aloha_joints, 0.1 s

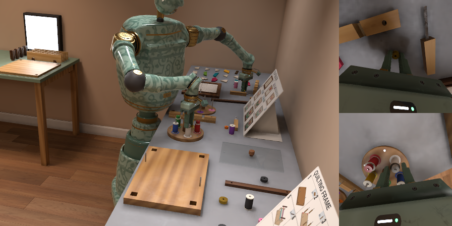R joints 79 33 -92 111 104 -103 98, 412 -115 81, 0 -1 -100, 22 -98 1, 33. L joints 86 97 -129 58 139 -59 -35, 169 750 17, -1 0 -100, 1 -100 0, 19. Torso joints 332. Base. Camera 1417 -1340 778, -63 68 -38, 72 70 6
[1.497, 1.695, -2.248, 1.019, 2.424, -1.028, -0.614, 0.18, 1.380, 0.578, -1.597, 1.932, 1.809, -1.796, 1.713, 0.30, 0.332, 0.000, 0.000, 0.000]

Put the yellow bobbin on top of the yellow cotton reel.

[1.497, 1.701, -2.234, 1.024, 2.412, -1.041, -0.604, 0.13, 1.387, 0.580, -1.597, 1.939, 1.818, -1.800, 1.719, 0.30, 0.332, 0.000, 0.000, 0.000]
